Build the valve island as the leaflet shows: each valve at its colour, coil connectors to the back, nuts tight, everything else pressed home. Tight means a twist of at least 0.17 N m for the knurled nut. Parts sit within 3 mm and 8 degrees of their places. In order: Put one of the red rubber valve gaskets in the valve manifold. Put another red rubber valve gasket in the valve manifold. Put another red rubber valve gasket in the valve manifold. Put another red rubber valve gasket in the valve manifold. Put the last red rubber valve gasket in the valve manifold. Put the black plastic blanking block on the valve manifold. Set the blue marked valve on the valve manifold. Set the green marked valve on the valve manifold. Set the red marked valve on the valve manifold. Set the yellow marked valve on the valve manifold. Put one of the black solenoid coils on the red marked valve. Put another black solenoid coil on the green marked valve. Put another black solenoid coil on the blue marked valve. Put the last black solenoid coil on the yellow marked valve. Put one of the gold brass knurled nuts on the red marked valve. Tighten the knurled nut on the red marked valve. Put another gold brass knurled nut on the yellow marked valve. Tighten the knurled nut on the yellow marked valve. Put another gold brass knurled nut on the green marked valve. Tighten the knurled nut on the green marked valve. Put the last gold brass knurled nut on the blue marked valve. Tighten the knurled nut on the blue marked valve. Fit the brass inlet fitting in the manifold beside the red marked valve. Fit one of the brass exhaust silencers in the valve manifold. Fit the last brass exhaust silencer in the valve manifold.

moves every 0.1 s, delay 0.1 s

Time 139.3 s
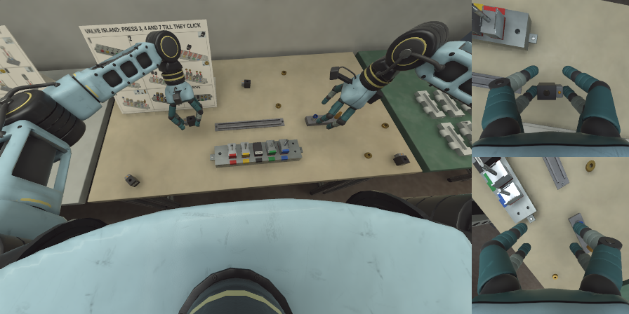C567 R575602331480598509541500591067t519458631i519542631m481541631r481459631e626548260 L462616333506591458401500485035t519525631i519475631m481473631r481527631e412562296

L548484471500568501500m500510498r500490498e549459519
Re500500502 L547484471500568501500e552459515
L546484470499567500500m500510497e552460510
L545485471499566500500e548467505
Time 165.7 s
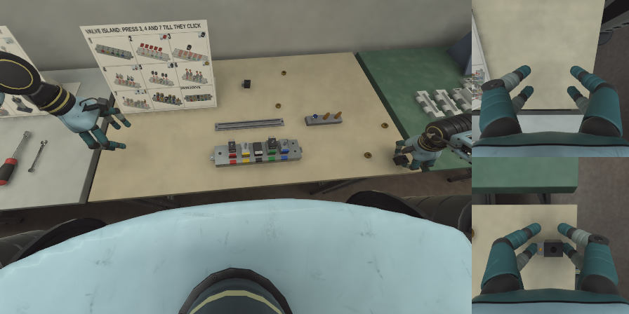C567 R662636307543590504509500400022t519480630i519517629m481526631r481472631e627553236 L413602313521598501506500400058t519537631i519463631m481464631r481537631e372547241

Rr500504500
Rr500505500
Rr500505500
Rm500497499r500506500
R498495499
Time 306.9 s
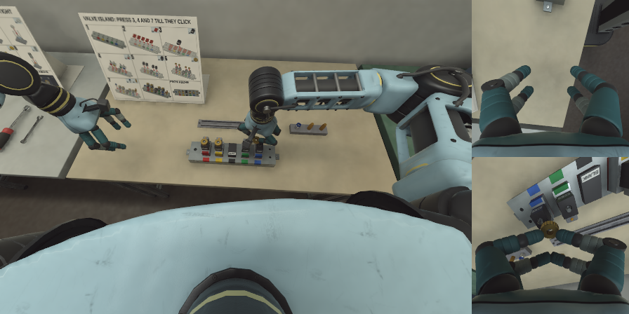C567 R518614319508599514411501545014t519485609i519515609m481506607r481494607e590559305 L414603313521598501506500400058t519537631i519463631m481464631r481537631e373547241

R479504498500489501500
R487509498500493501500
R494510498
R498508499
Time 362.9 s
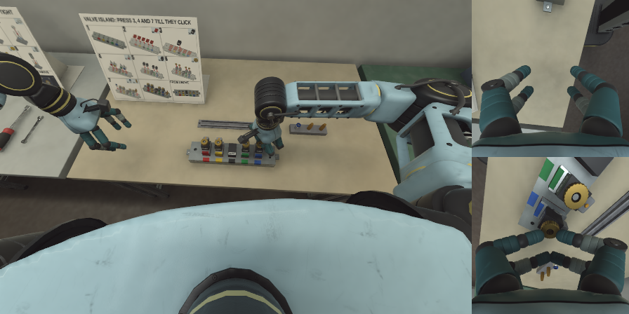C567 R527620315514599507457500590014t519485608i519515608m481505608r481494608e595563302 L414603313522598502506500400058t519537631i519463631m481464631r481537631e373547241

R502502491500555499500
R501502491500555499500
R499502491500555499500
R498502491500555500500
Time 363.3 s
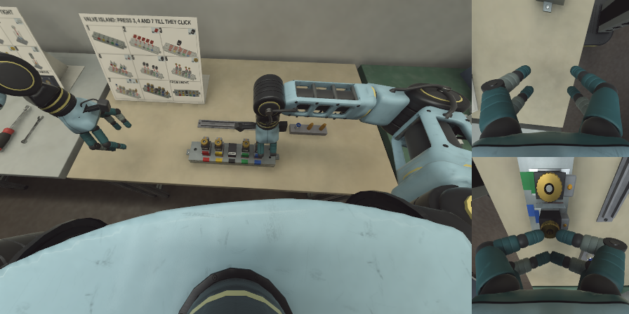C567 R527621313515599498515500599014t519485608i519515608m481505608r481493608e595566301 L414603313522598502506500400058t519537631i519463631m481464631r481537631e373547241

R497502491500555500500
R496502492500555500500
R495502493500555499500
R494502494500555499500
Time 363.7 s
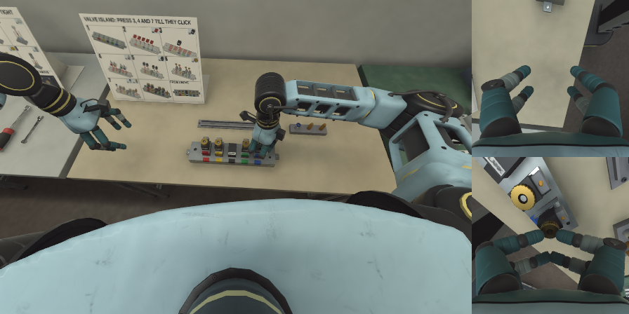C567 R526621310511599490567500574014t519485608i519515608m481505608r481493608e595568300 L414603313522598502506500400058t519537631i519463631m481464631r481537631e373547241

R493502495500555499500
R492502496500555500500
R492502497499556500500
R492502499499556500500
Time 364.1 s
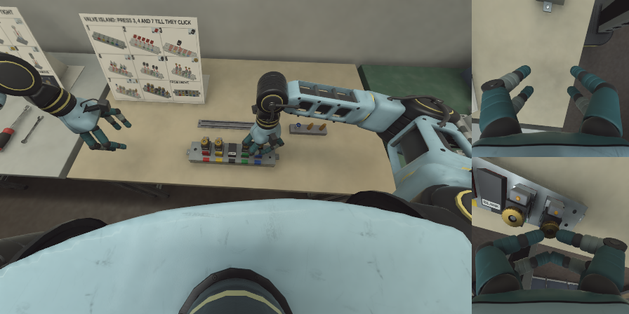C567 R523621308504599486597500525014t519485608i519515608m481505608r481493608e595571299 L414603313522598502506500400058t519537631i519463631m481464631r481537631e373547241

R492502500499555500500
R492502502500555500500
R492502503500555500500
R493502504500555501500
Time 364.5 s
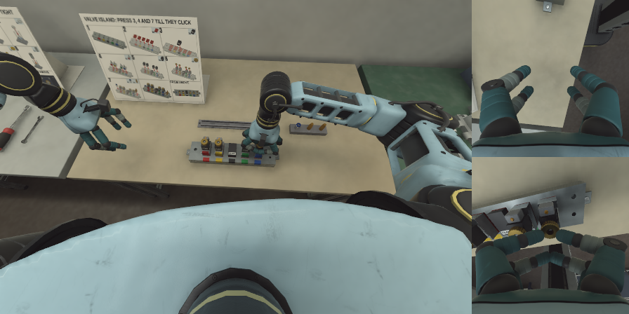C567 R520621308495599486594500466014t519485608i519515608m481505608r481493608e597573297 L414603313522598502506500400058t519537631i519463631m481464631r481537631e373547241

R494502505500555501500
R495502507500555501500
R496502508499555501500
R497502508499555501500
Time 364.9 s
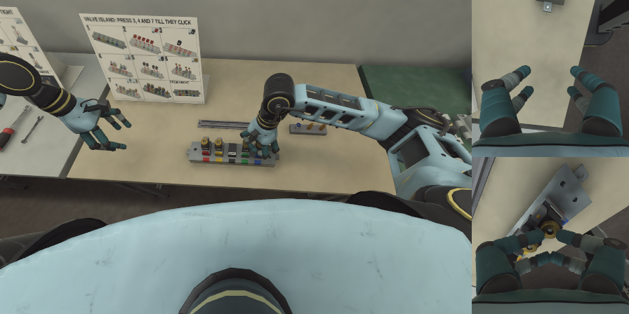C567 R518621310488599491560500420013t519485608i519515608m481505608r481493608e598575295 L414603313522598502506500400058t519537631i519463631m481464631r481537631e373547241

R498502509500555501500
R500502509500555500500
R501502509500555500500
R502502509500553501500
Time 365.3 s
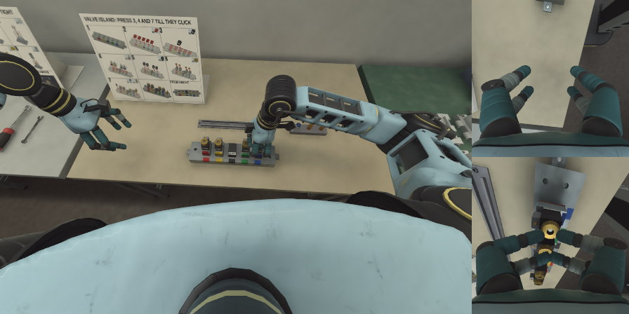C567 R517621313485599500505500400013t519485608i519515608m481505608r481493608e599577294 L414603313522598502506500400058t519537631i519463631m481464631r481537631e373547241

R503502508500550501500
R504502506500540501500
R504502504500530501500
hold
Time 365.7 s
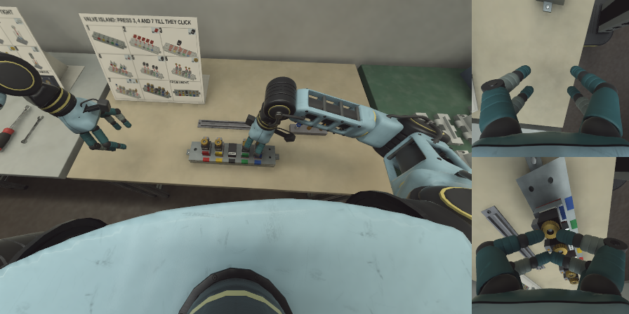C567 R517621316486599507456500410013t519485608i519515608m481505608r481493608e598579293 L414603313522598502506500400058t519537631i519463631m481464631r481537631e373547241

hold
hold
hold
R502502500500501500500
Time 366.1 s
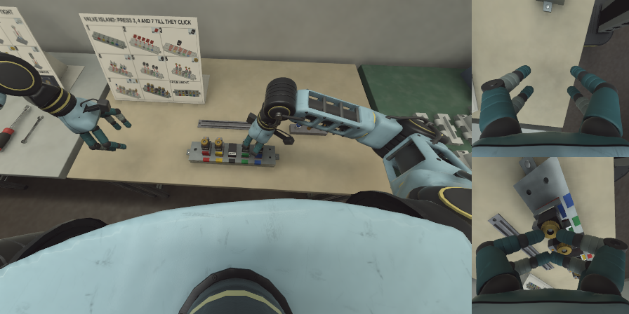C567 R518621316487599508446500416013t519485608i519515608m481505608r481493608e598580292 L414603313522598502506500400058t519537631i519463631m481464631r481537631e373547241

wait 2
R501501500i500497499m500498498r500503498
Rt500501500i500499500m500499500r500501500
R501500500t500499500i500501500m500501500r500499500
R501499499501499501500t500496500i500503500m500503500r500497500
R500500498501492501500t500494500i500505500m500505499r500495499
R499501496501481500500t500493500i500510501m500514500r500487500
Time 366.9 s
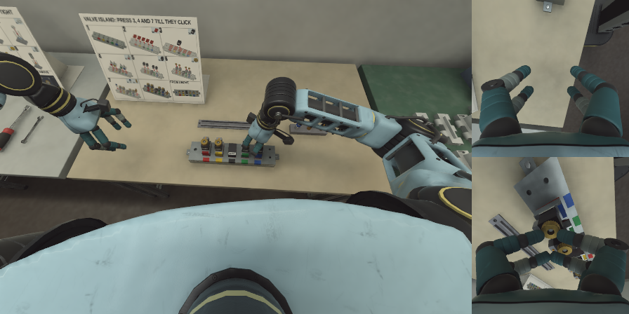C567 R518621316487599508446500416015t519484608i519516608m481507609r481492609e598580292 L414603313522598502506500400058t519537631i519463631m481464631r481537631e373547241

R498501493500463500500t500496501i500506501
R498500490500447500500i500502501
R500500488500433500500i500499500m500505500
R502500487500426500500r500498500
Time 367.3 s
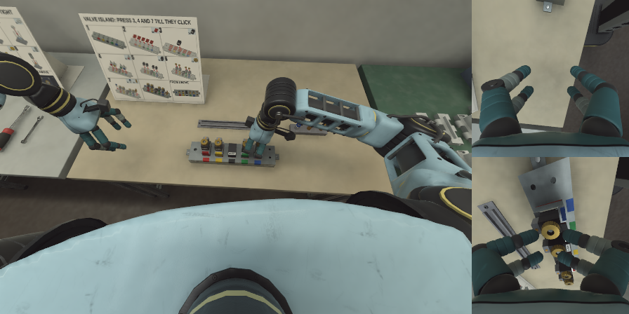C567 R517621315485599504475500403029t519478609i519523609m481519609r481481609e598579292 L414603313522598502506500400058t519537631i519463631m481464631r481537631e373547241

R504500487500423500500
R507499487500421500500
R509499488500421500500
R511499490499420500500
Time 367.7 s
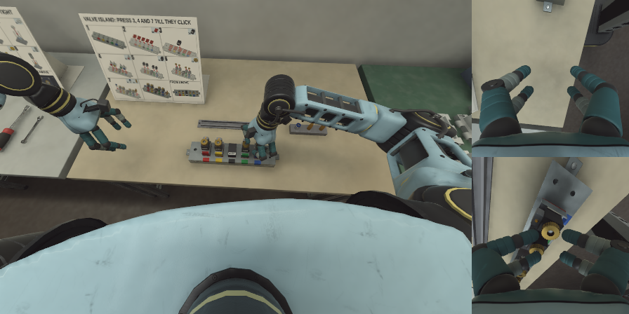C567 R518621310487599492553500415028t519478609i519522609m481521609r481479609e598576294 L414603313522598502506500400058t519537631i519463631m481464631r481537631e373547241

R513499493499421500500
R514500496499420500500
R515500499500421500500
R514500502500420500500
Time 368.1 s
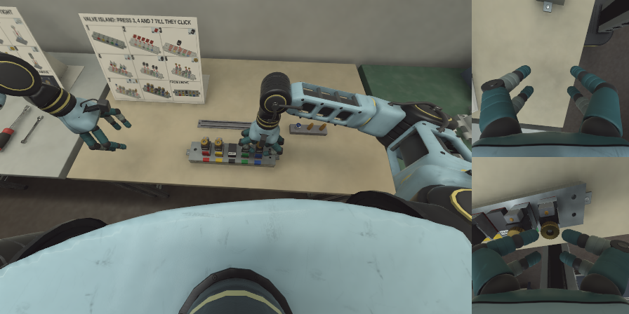C567 R522621308499599484600500496028t519478609i519522609m481521609r481479609e596572298 L414603313522598502506500400058t519537631i519463631m481464631r481537631e373547241

R513499505500421500500
R512499507500420500500
R510499509500421500500
R508500511500420499500
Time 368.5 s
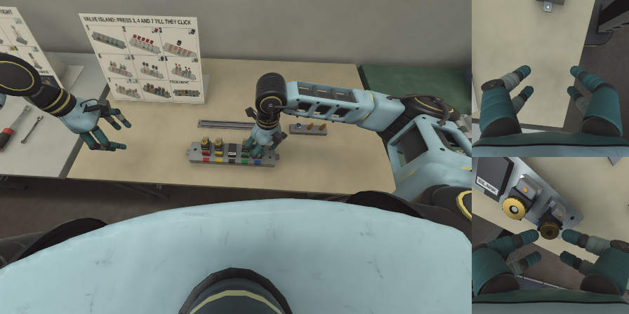C567 R526621309510599488576500565028t519478609i519522609m481521609r481479609e595570299 L414603313522598502506500400058t519537631i519463631m481464631r481537631e373547241

R505500512500421499500
R502499513500421499500
R499499512500423499500
R497499511500428500500
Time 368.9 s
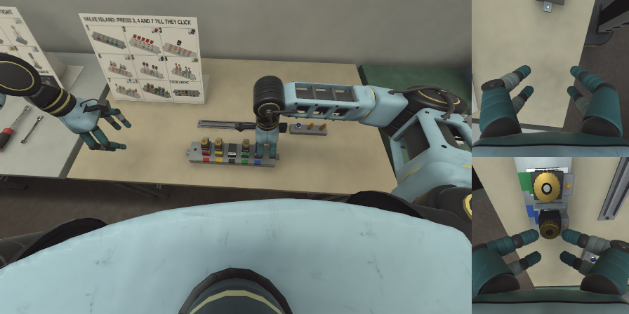C567 R528621314516599502489500599028t519478609i519522609m481521609r481479609e595565301 L414603313522598502506500400058t519537631i519463631m481464631r481537631e373547241

R496500508500441500500
R497500505500457500500
R498500502500475500500
hold
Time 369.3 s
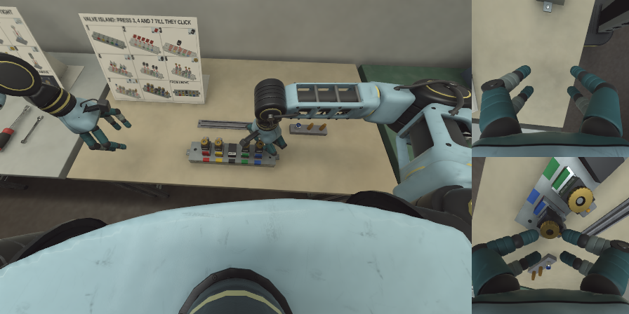C567 R526621317512599510436500577028t519478609i519522609m481521609r481479609e595563301 L414603313522598502506500400058t519537631i519463631m481464631r481537631e373547241

hold
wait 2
R501499500500500500500
hold
hold
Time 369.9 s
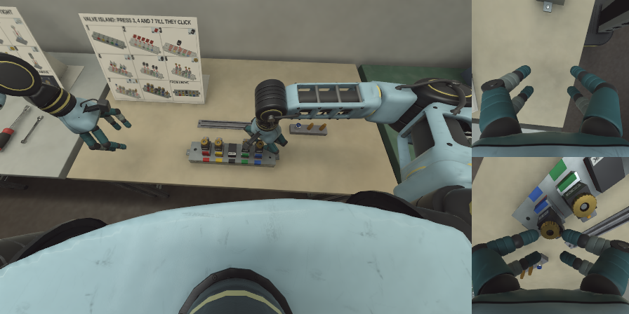C567 R526621317511599511429500570028t519478609i519522609m481521609r481479609e596563301 L414603313522598502506500400058t519537631i519463631m481464631r481537631e373547241

R501500499t500505500i500495500m500495500r500505500
hold
Rt500505500i500495500
Rt500505500i500495500m500495500r500505500
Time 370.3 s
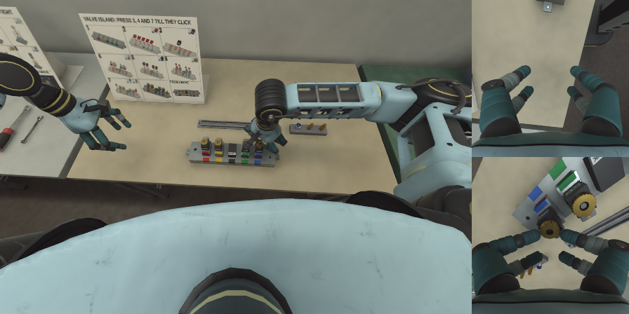C567 R526621317511599511429500570020t519482609i519518609m481518609r481482609e596563301 L414603313522598502506500400058t519537631i519463631m481464631r481537631e373547241

Rt500500499i500495500m500495500r500505500
Ri500501500m500495500r500505500
Rt500499499i500501499m500495500r500505500
Rm500495500r500505500
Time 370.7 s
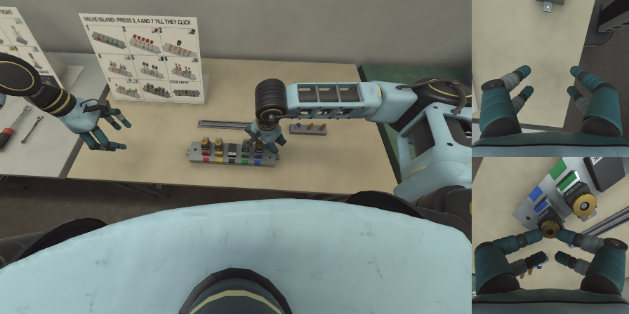C567 R526621317511599511429500570018t519483609i519516609m481513609r481487609e596563301 L414603313522598502506500400058t519537631i519463631m481464631r481537631e373547241

Rm500495500r500505500
Rm500495500r500505500
Rm500495500r500505500
Rt500501499i500498499m500499499r500501499
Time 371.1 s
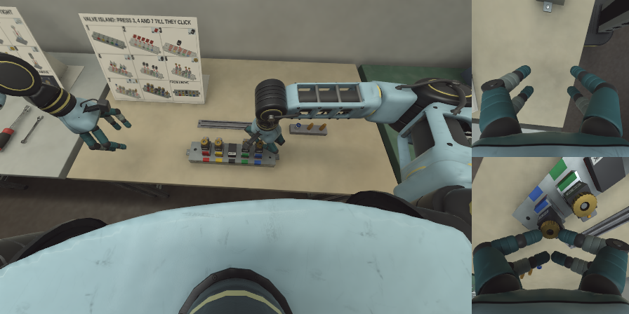C567 R526621317511599511429500570018t519483609i519517609m481508609r481492609e596563301 L414603313522598502506500400058t519537631i519463631m481464631r481537631e373547241

Rt500503499i500495498m500497497r500503497
hold
Ri500497499m500498498r500502498
R501501499i500497499m500498498r500502498
Rt500502499
R501502499m500497498r500503498
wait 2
R502502498500507500500
R503502497500516500500
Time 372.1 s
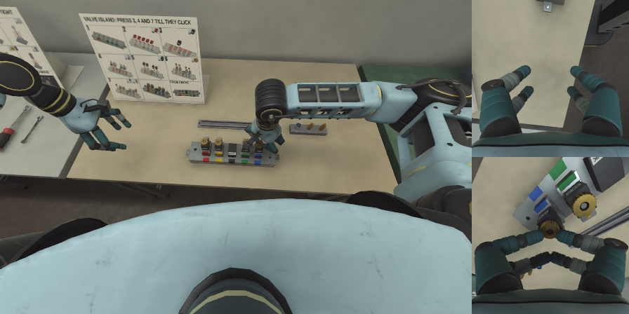C567 R526621317511599511429500571014t519484608i519515608m481506608r481494608e596563301 L414603313522598502506500400058t519537631i519463631m481464631r481537631e373547241

R505502495500532500500
R506502492500546500500
R506502490500558499500
R505502488500564499500
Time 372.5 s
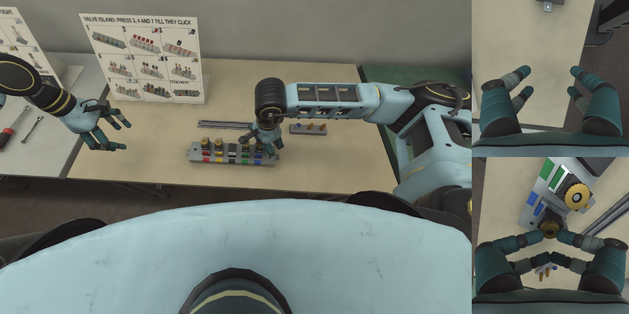C567 R527621316514599507456500590014t519484608i519515608m481506608r481494608e595564301 L414603313522598502506500400058t519537631i519463631m481464631r481537631e373547241

R503502487500567499500
R501502487500568499500
R498502487500569499500
R496502487500569499500
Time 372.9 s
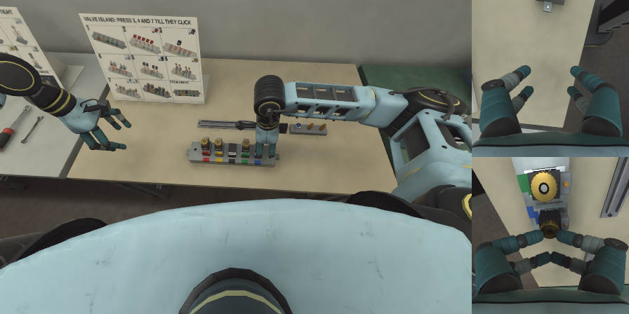C567 R527621311515599494534500594014t519484608i519515607m481506608r481494608e595568300 L414603313522598502506500400058t519537631i519463631m481464631r481537631e373547241

R494502489500569500500
R492502490500569500500
R491502492500569500500
R490502494500569500500
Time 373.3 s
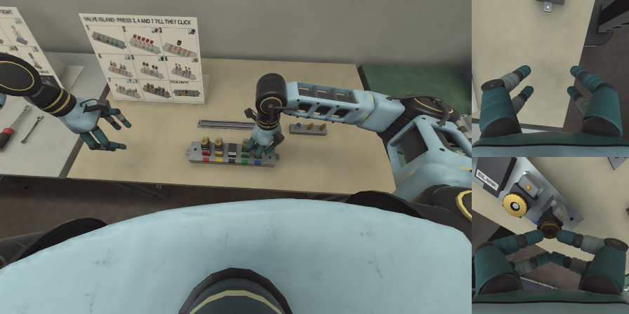C567 R525621309508599487584500554014t519484608i519515608m481506608r481494608e595570299 L414603313522598502506500400058t519537631i519463631m481464631r481537631e373547241

R489502496499569500500
R488502498499569500500
R488502501499569500500
R489502503500568500500
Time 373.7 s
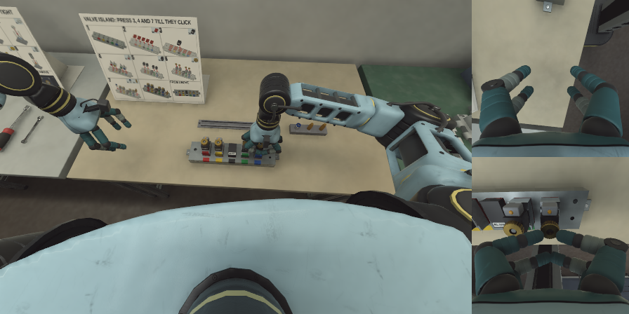C567 R521621308497599485599500483014t519484608i519515608m481506608r481494608e596573297 L414603313522598502506500400058t519537631i519463631m481464631r481537631e373547241

R490502505500568500500
R491502507500569501500
R493501508500569501500
R494501510500569501500
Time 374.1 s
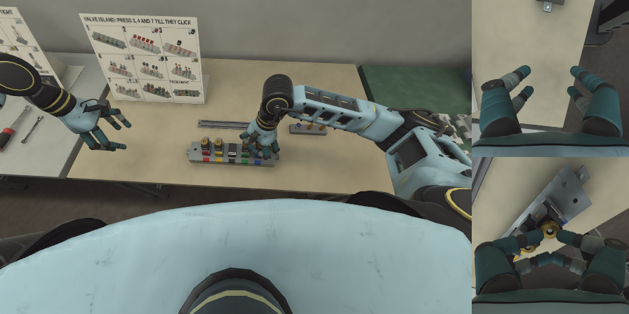C567 R518621310488599491562500421014t519484608i519515607m481506608r481494608e597576295 L414603313522598502506500400058t519537631i519463631m481464631r481537631e373547241

R497502511500569501500
R499502511500569501500
R501502512500569501500
R503502511500568501500
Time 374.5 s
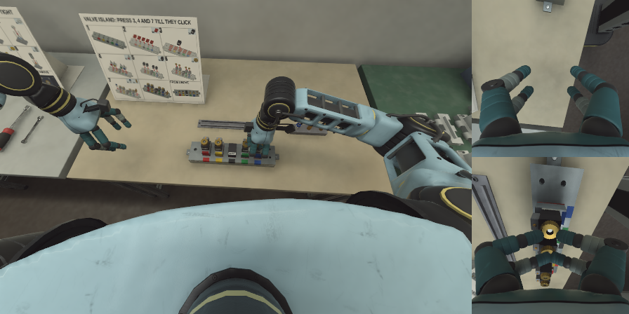C567 R517621313485599502493500400014t519484608i519515607m481506608r481494608e598579293 L414603313522598502506500400058t519537631i519463631m481464631r481537631e373547241

R505502510500566501500
R507502509500562501500
R507502506501551501500
R506502504501537500500
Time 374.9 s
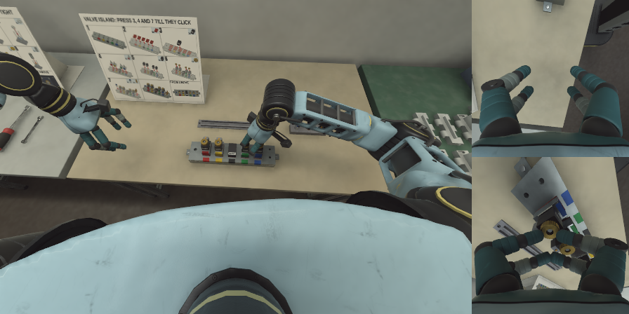C567 R518621317489599511431500428014t519484608i519515607m481506608r481494608e597582291 L414603313522598502506500400058t519537631i519463631m481464631r481537631e373547241

R504502502501522500500
hold
hold
hold
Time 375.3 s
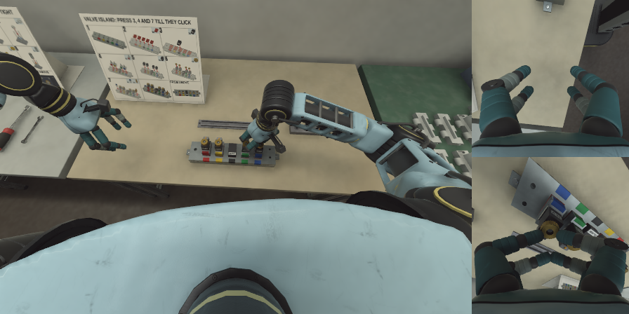C567 R519621318492599514415500448014t519484608i519515607m481506608r481494608e596584291 L414603313522598502506500400058t519537631i519463631m481464631r481537631e373547241

hold
R501501499i500498500m500498499r500502499
Rt500501500i500499500m500499500r500501500
R501500499t500499500i500501500m500501500r500499500
R501500499500499500500t500497500i500503500m500503500r500497500
R500499498500492500500t500494500i500506500m500505499r500495499
R499499497500482500500t500491501i500509501m500513500r500487500
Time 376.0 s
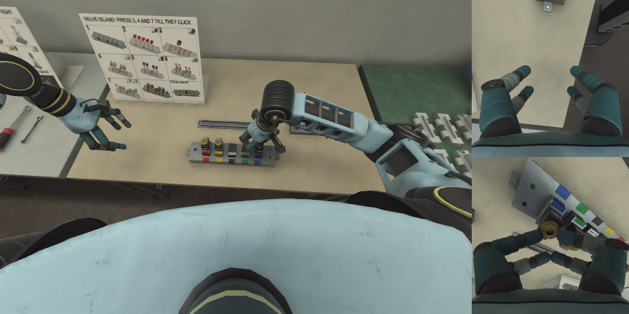C567 R519621318492599513415500447020t519482608i519517607m481509608r481491608e596584291 L414603313522598501506500400058t519537631i519463631m481464631r481537631e373547241

R496499495500463501500t500495501i500506501m500512501r500488501
R494499492500446501500t500500501i500502501r500490501
R495500489500433500500m500505501
R496499487500426500500i500499501
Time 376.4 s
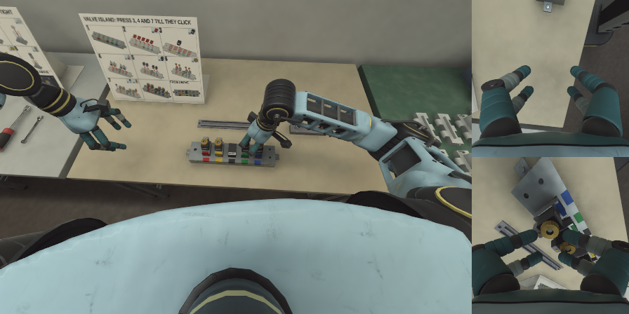C567 R517621316487599508450500413028t519478609i519522608m481520609r481479609e597581291 L414603313522598502506500400058t519537631i519463631m481464631r481537631e373547241

R499499486500423500500
R501499486500421501500
R504500486500420501500
R507500487500420500500
